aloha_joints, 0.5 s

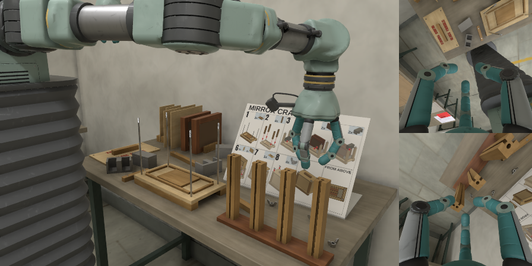R joints 85 82 -92 62 -118 101 127, 375 -695 1034, -1 1 -100, 100 4 -1, 37, tips 0 -31 146, 22 13 145, -21 12 145. L joints 116 23 -86 96 -109 127 -59, 446 74 1301, 0 0 -100, 0 -100 0, 37, tips 0 30 147, 22 -13 147, -22 -13 147. Torso joints 488. Base. Camera -262 -898 1261, 75 60 -26, 62 -78 -1
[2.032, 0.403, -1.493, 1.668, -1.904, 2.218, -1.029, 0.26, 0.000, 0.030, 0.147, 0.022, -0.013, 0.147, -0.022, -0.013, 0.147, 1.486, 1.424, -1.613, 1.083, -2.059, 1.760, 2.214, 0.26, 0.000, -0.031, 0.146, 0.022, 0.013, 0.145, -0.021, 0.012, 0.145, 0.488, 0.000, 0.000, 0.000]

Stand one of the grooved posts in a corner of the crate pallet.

[2.035, 0.403, -1.493, 1.667, -1.903, 2.220, -1.031, 0.20, 0.000, 0.025, 0.147, 0.021, -0.012, 0.146, -0.021, -0.013, 0.146, 1.503, 1.373, -1.708, 0.888, -1.962, 1.684, 2.224, 0.29, 0.000, -0.029, 0.147, 0.025, 0.015, 0.147, -0.025, 0.014, 0.147, 0.487, 0.000, 0.000, 0.000]
